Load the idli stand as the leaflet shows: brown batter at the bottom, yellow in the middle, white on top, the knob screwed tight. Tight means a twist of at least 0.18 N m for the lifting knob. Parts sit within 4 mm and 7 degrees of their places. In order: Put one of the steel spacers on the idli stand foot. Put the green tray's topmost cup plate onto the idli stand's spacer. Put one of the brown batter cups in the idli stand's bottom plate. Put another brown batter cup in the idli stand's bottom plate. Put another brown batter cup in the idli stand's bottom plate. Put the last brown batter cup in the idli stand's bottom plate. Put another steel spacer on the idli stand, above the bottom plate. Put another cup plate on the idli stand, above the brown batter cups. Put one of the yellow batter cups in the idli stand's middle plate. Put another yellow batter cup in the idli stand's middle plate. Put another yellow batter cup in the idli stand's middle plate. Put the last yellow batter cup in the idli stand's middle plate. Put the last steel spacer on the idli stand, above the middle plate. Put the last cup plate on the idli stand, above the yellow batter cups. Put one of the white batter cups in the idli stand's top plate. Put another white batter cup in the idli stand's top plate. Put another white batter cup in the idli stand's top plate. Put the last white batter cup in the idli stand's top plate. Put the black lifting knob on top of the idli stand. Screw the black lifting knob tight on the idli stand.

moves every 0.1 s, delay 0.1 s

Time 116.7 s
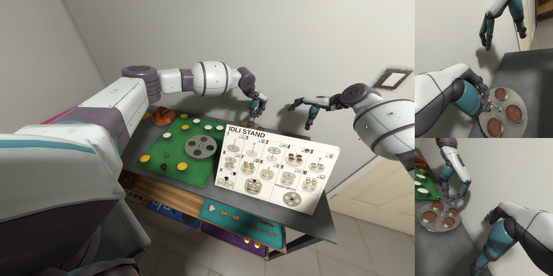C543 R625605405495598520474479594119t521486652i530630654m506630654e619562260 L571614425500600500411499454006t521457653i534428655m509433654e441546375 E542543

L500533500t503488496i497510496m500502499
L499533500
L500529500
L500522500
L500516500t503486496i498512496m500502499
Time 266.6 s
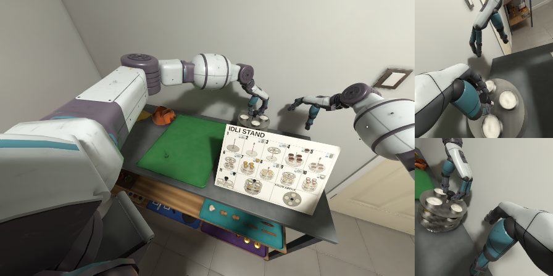C543 R625605405495598520474479594119t521486652i530630654m506630654e619562260 L571609424499600501401499485025t522465653i534419655m509420654e443538375 E542543

L499499502500538499500e533541498
L499500501499538500500
L499499501499535500500
L499499501499524501500
hold
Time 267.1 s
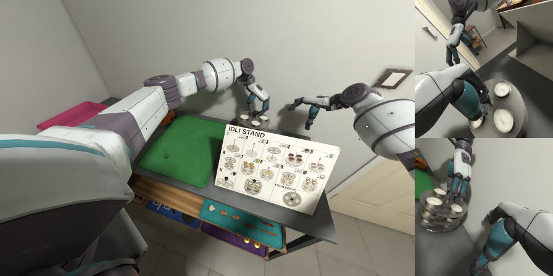C543 R625605405495598520474479594119t521486652i530630654m506630654e619562260 L571609425501600500411501545025t521465652i534418655m509419654e457553374 E542543

L499499501500502501500
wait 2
Lt500495499i499505499m500504499
Lt500499500i500501500m500501500
Lt500501500i500499500m500499500
hold
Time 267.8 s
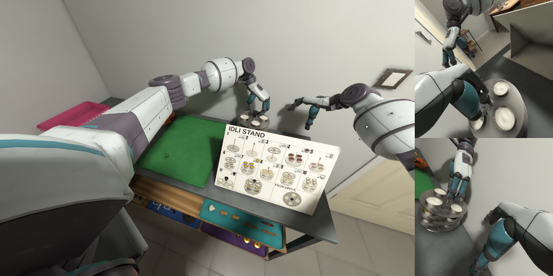C543 R625605405495598520474479594119t521486652i530630654m506630654e619562260 L571609425500600500413500549026t521465652i534418655m509419654e462553374 E542543

Lt500501500i500499500m500499500
Lt500502500
Lt500504500i500497499m500496499
Lt500505500i499495499m500493499
Lt500504501i499495500m500493500
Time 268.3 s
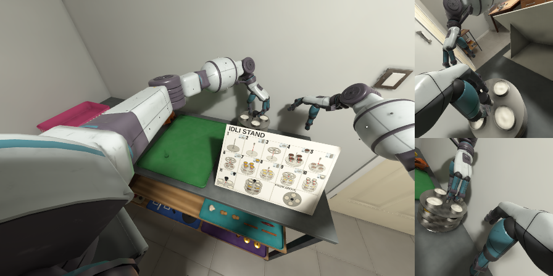C543 R625605405495598520474479594119t521486652i530630654m506630654e619562260 L571609425500600500413500549033t521469652i534414654m509415654e462553374 E542543

Li499497500m500497500
L500500500500496500500t500502500i500500501
L500500500500484500500t501501500i500501500m500501500
L499500500500472500500
L499500499500464500500
